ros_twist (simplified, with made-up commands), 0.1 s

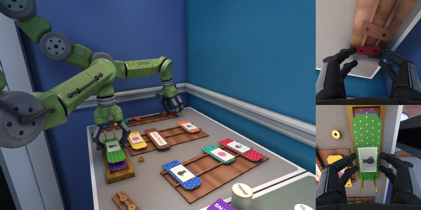R 272 -28 50, 0 0 -100, -99 16 0, 53, tips 18 -35 147, 18 34 146, -18 34 147, -18 -35 147. L 679 192 27, 21 4 -98, -16 99 0, 55, tips 18 36 146, 18 -36 147, -18 -36 146, -18 36 146. Base. Camera 127 -638 386, 46 83 -31, 87 -50 -5

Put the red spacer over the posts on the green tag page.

right_twist: {linear: {x: -0.004, y: -0.001, z: -0.028}, angular: {x: 0.00, y: 0.00, z: 0.00}}
right_gripper: {position: 0.038}
right_thumb: {thumb_x: 0.000, thumb_y: 0.000, thumb_z: 0.000}
right_index: {index_x: 0.000, index_y: 0.000, index_z: 0.000}
right_middle: {middle_x: 0.000, middle_y: 0.000, middle_z: 0.000}
right_ring: {ring_x: 0.000, ring_y: 0.000, ring_z: 0.000}
left_twist: {linear: {x: 0.000, y: 0.000, z: 0.000}, angular: {x: 0.00, y: 0.00, z: 0.00}}
left_gripper: {position: 0.051}
left_thumb: {thumb_x: 0.000, thumb_y: 0.000, thumb_z: 0.000}
left_index: {index_x: 0.000, index_y: -0.016, index_z: 0.010}
left_middle: {middle_x: 0.000, middle_y: -0.018, middle_z: 0.002}
left_ring: {ring_x: 0.000, ring_y: 0.018, ring_z: 0.002}
cmd_vel: {linear: {x: 0.000, y: 0.000}, angular: {z: 0.00}}
